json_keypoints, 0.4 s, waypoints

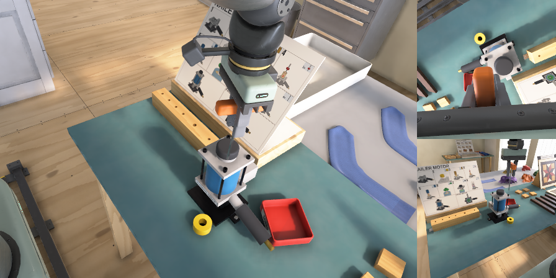R 504 -90 1125, 0 0 -100, 37 93 0, 19. Camera 200 -342 1474, 49 51 -71, 78 -62 9
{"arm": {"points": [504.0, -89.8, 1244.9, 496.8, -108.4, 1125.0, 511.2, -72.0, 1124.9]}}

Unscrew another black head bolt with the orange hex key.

{"arm": {"points": [515.3, -89.7, 1253.6, 506.3, -94.6, 1133.6, 524.0, -85.3, 1133.6]}}
